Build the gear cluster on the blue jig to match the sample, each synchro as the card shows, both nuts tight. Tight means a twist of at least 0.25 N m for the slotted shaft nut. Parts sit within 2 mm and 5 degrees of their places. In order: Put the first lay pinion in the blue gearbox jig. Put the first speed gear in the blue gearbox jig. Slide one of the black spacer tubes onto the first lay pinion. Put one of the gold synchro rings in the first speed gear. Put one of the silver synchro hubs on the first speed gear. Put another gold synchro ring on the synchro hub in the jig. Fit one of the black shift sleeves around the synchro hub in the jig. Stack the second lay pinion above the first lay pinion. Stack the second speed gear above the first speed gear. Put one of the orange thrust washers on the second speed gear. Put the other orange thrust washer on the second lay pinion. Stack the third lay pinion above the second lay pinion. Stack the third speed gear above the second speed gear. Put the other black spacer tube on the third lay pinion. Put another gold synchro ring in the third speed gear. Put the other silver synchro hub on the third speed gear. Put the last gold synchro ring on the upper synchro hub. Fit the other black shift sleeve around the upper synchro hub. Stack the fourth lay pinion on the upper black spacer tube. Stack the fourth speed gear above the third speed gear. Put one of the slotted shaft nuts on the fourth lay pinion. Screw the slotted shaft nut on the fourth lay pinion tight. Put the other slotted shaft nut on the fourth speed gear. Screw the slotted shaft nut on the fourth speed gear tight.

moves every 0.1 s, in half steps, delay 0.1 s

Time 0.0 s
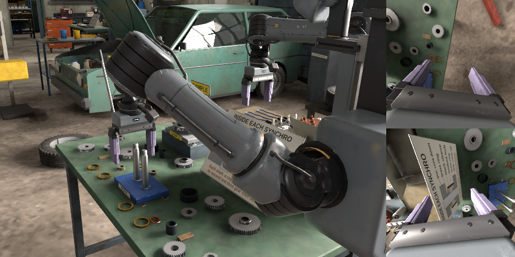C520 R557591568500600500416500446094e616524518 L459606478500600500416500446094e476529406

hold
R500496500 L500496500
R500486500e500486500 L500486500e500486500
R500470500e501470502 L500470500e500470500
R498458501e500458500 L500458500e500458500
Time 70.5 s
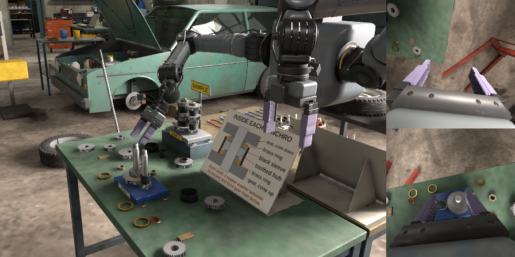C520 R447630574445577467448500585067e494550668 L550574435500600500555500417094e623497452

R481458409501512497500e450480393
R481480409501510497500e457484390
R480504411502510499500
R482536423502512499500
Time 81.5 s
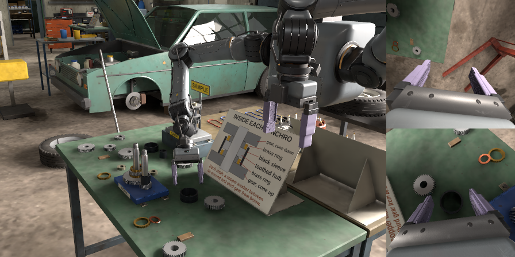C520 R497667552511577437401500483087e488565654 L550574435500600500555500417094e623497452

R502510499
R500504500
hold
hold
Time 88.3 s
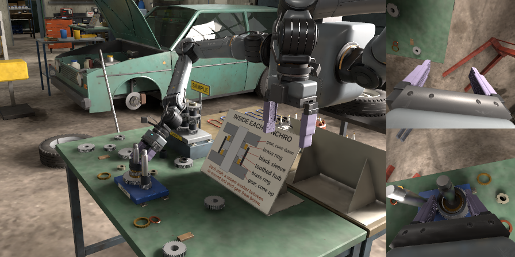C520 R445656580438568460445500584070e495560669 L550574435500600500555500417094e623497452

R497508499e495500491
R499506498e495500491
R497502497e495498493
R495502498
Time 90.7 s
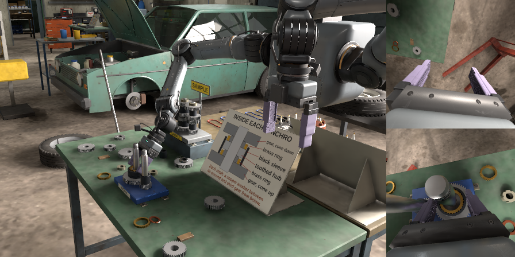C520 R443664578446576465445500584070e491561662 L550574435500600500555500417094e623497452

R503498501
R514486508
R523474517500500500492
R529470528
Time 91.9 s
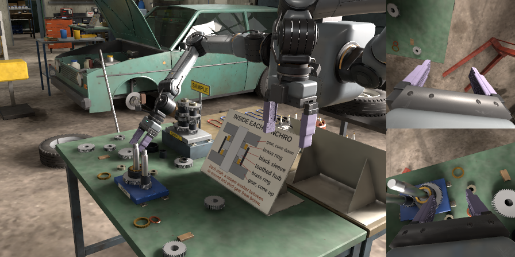C520 R439651606443577471454500589072e507554684 L550574435500600500555500417094e623497452

R440496590501528497500
R440502590501528497500
R439506589501528497500
R440514590501528497500
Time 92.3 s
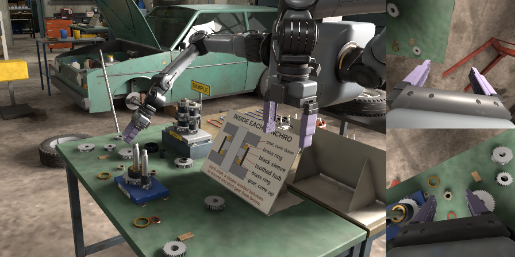C520 R426650626440578483474501597072e509553686 L550574435500600500555500417094e623497452

R440520590501528497500
R443524589501528497500e473504478
R444528587501528497500e467502469
R442530585500528500500e465510464
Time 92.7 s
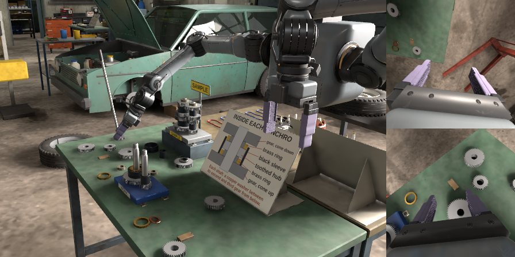C520 R413654646440580497495500600072e506554683 L550574435500600500555500417094e623497452

R446538584501528497500
R452540577501528497500
R458538565499528498500
R472538546499524498500
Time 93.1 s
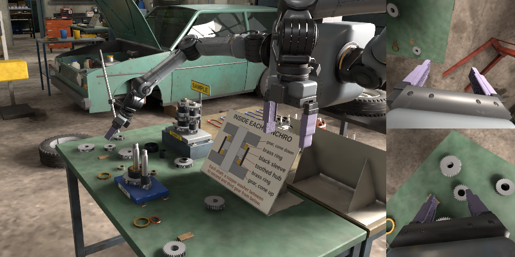C520 R400662664442581509516500599072e497558673 L550574435500600500555500417094e623497452

R484534527501518497500
R494526513502510499500
R498514505
R501506502500500500500
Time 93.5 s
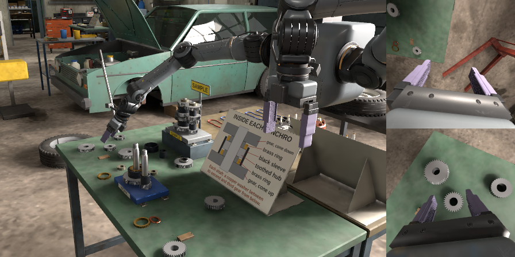C520 R396669671445582517529500596072e493564664 L550574435500600500555500417094e623497452

hold
hold
hold
hold
R500512500
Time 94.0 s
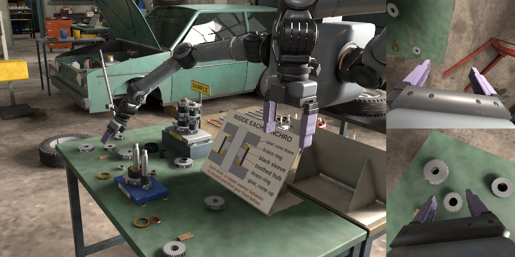C520 R396670672445582517529500596072e493565664 L550574435500600500555500417094e623497452

R502526499
R504534499
R502536499
R500530500
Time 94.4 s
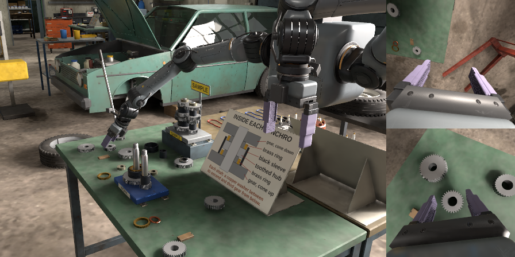C520 R396675672445582517530500596072e492568661 L550574435500600500555500417094e623497452

R500520500
hold
R501502502
R498500501500500500460
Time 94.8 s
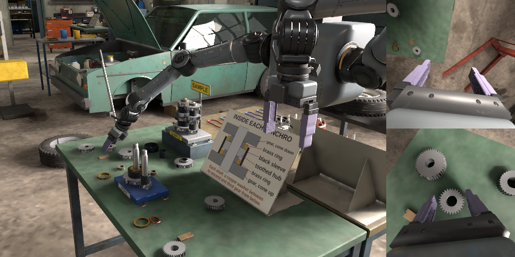C520 R396679672445582517529500596072e492572659 L550574435500600500555500417094e623497452

R500500500500500500460
R500500500500500500460
R500500500500500500460
R500500500500500500460
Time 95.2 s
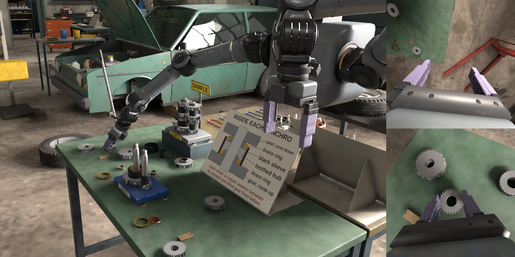C520 R396679672445582517529500596053e492572658 L550574435500600500555500417094e623497452

R499500498500500500490
R500500500500500500490
R500500500500500500490
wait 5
R500480500
R500462500
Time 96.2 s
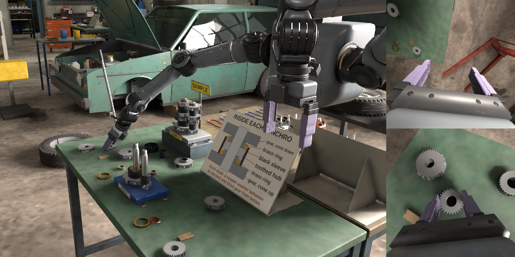C520 R396679672445582517530500596053e492572658 L550574435500600500555500417094e623497452

R498454501
R502456495
R509458479500496500500
R518460463500492500500
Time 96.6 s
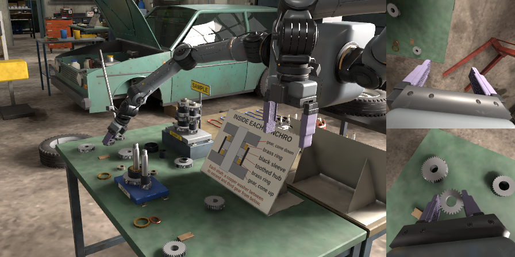C520 R397670671445582517530500596053e493565664 L550574435500600500555500417094e623497452

R527458445500488500500
R533456433500486500500
R536454425500486500500
R539452420500484500500
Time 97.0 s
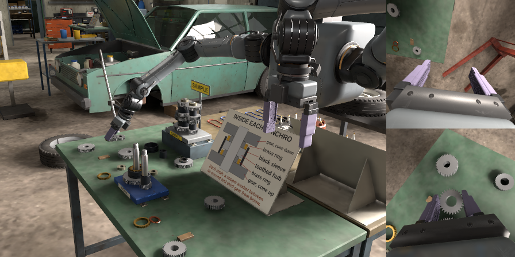C520 R402661660444582513522500598053e497558673 L550574435500600500555500417094e623497452

R541454419500484500500e516480522
R540454417497484499500e513480517
R540456417497486499500
R542458418500486500500
